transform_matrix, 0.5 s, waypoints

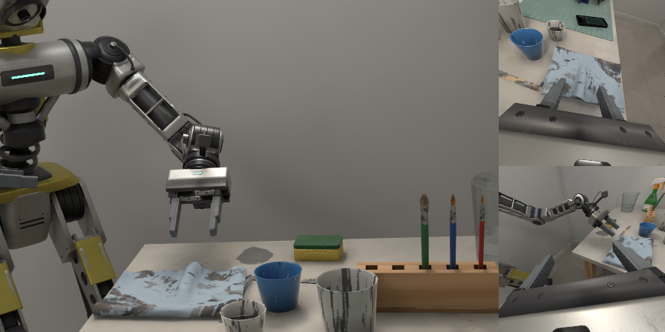R 441 -161 954, 18 95 -26, 98 -16 11, 110. L 635 58 848, 60 -58 -56, -70 -72 0, 59. Camera 1748 -616 1284, -79 57 -25, 60 80 -8
right matrix: -0.067 0.981 0.180 0.441 0.273 -0.156 0.949 -0.161 0.960 0.112 -0.258 0.954; gripper: 0.110
left matrix: 0.401 -0.696 0.595 0.635 -0.390 -0.718 -0.577 0.058 0.829 -0.001 -0.559 0.848; gripper: 0.059

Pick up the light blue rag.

right matrix: -0.066 0.981 0.180 0.441 0.273 -0.156 0.949 -0.161 0.960 0.112 -0.258 0.954
left matrix: 0.401 -0.696 0.595 0.661 -0.389 -0.718 -0.578 0.036 0.829 0.000 -0.559 0.788
